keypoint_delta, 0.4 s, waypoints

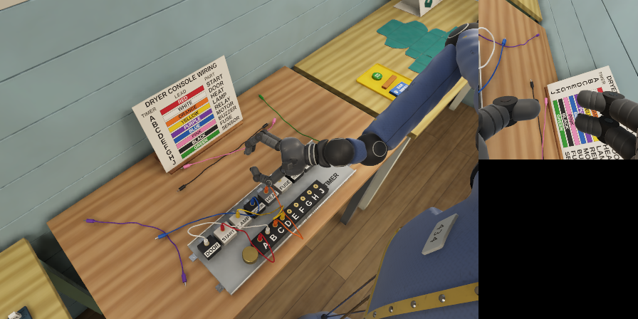R 17 764 571, -90 39 21, -19 -76 62, 40, tips 0 -32 159, 15 30 160, -15 31 160. Base. Camera 1031, -1 80 60, 100 2 0

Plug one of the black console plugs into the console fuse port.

R435488512538541515501533472t500498500i500500500m500501501 B500500500
